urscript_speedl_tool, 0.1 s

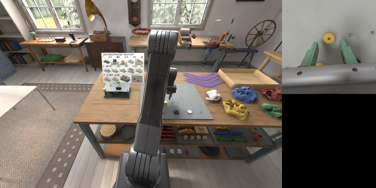R 202 612 647, 0 100 0, 100 0 -3, 44. Base. Head 3 41. Camera 679, 0 66 75, 100 0 0

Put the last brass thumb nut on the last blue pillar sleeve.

speedl(in_tool([0.004, 0.002, 0.023, 0.00, 0.00, 0.00]), a=5)
rq_move(153)
set_base([0.000, 0.000, 0.00])
set_head([0.00, 0.00])
